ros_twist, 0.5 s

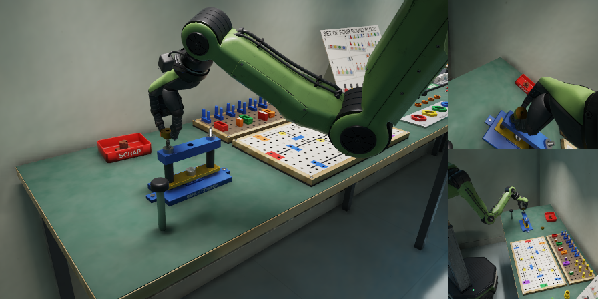R 520 -288 906, 0 0 -100, 88 -47 0, 13, tips 15 26 124, 15 64 125, 7 45 63, -10 42 56. Base. Camera 208 303 1174, 28 -86 -42, -95 -32 2

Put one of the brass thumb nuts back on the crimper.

twist: {linear: {x: 0.001, y: 0.000, z: -0.016}, angular: {x: 0.03, y: 0.00, z: -0.06}}
gripper: {position: 0.000}
thumb: {thumb_x: 0.000, thumb_y: 0.000, thumb_z: 0.000}
index: {index_x: 0.000, index_y: 0.000, index_z: 0.000}
middle: {middle_x: 0.000, middle_y: 0.000, middle_z: 0.000}
ring: {ring_x: 0.000, ring_y: 0.000, ring_z: 0.000}
cmd_vel: {linear: {x: 0.000, y: 0.000}, angular: {z: 0.000}}
